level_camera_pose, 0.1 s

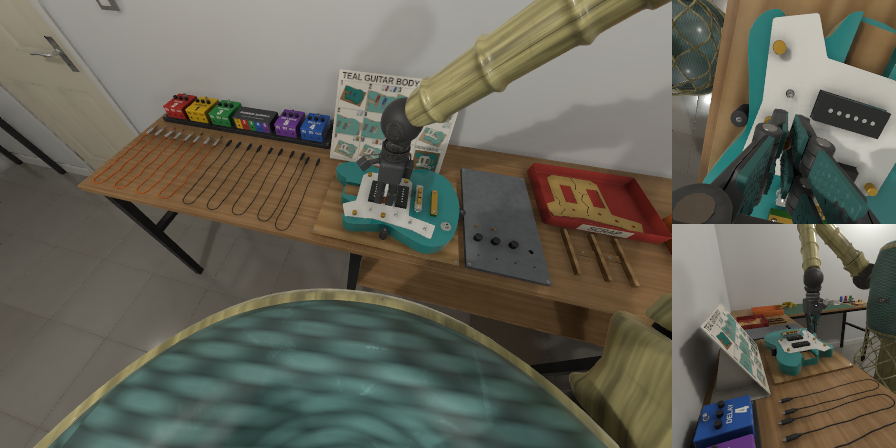R 138 511 449, 1 100 -1, 25 1 97, 6. Base. Head 7 55. Camera 636, 0 82 57, 100 0 0
R534628362501600499525501597006 B500500500 E500500

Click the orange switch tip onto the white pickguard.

R527632363500600500525500597000
